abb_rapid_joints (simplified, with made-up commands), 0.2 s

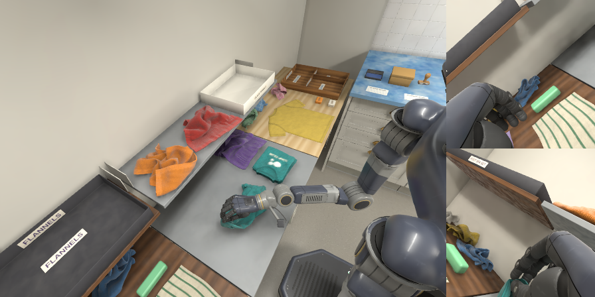R joints -51 16 14 81 21 -16 -24, 510 189 180, 51 49 -70, 51 49 71, 0, tips 15 43 122, 21 57 125, 4 56 125, -13 52 122, -27 53 109. L joints 80 35 -12 91 62 -100 -53, 369 535 251, 30 -6 -95, -94 16 -31, 40, tips 15 -19 124, 21 -74 125, 4 -74 125, -13 -75 122, -28 -77 109. Torso joints 661. Base. Camera 250 497 978, 43 -56 -71, -84 -54 -8
T_ROB_R: MoveAbsJ [-50.8,16.4,13.9,81.4,20.5,-16.4,-24.5], v10, fine, tool0;
T_ROB_R: g_MoveTo 0.0;
T_ROB_R: Set_thumb [15.0,43.4,122.2];
T_ROB_R: Set_index [21.2,56.8,125.0];
T_ROB_R: Set_middle [3.8,55.6,124.9];
T_ROB_R: Set_ring [-12.6,51.7,121.9];
T_ROB_R: Set_little [-27.5,53.2,109.0];
T_ROB_L: MoveAbsJ [80.2,35.3,-11.7,91.0,61.8,-99.7,-53.0], v10, fine, tool0;
T_ROB_L: g_MoveTo 39.5;
T_ROB_L: Set_thumb [15.1,-19.5,124.4];
T_ROB_L: Set_index [20.9,-73.9,125.3];
T_ROB_L: Set_middle [4.2,-74.1,125.3];
T_ROB_L: Set_ring [-12.6,-75.2,121.6];
T_ROB_L: Set_little [-27.7,-77.0,109.3];
Set_torso [660.7];
Set_base [0.0,0.0,0.0];

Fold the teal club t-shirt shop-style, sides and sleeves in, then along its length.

T_ROB_R: MoveAbsJ [-52.8,18.9,14.3,75.0,18.4,-13.2,-23.1], v200, fine, tool0;
T_ROB_R: Set_thumb [16.8,53.1,118.4];
T_ROB_R: Set_index [19.9,48.4,121.8];
T_ROB_R: Set_middle [4.4,53.3,123.3];
T_ROB_R: Set_ring [-12.6,52.1,121.9];
T_ROB_R: Set_little [-27.4,53.2,109.0];
T_ROB_L: MoveAbsJ [80.2,36.3,-11.7,89.9,61.5,-99.7,-53.4], v40, fine, tool0;
T_ROB_L: g_MoveTo 39.7;
T_ROB_L: Set_thumb [15.2,-19.4,124.4];
T_ROB_L: Set_index [20.9,-74.0,125.3];
T_ROB_L: Set_middle [4.2,-74.2,125.4];
T_ROB_L: Set_ring [-12.6,-75.0,121.6];
T_ROB_L: Set_little [-27.7,-76.8,109.3];
Set_base [0.0,-0.1,0.0];
